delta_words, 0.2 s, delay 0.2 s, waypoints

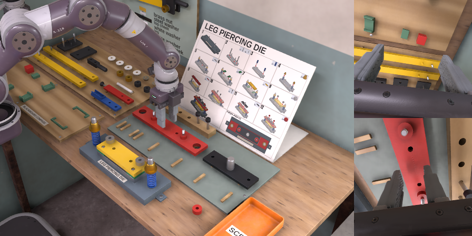R -35 880 1135, -1 100 -1, 75 1 67, 37. L -547 777 1469, 0 100 1, -71 0 70, 94. Base. Camera 934, 0 61 79, 100 0 0

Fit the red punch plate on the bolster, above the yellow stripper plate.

R right 4 down 5 away 2 ccw 3 L near 1 tipaway 0 B500500500
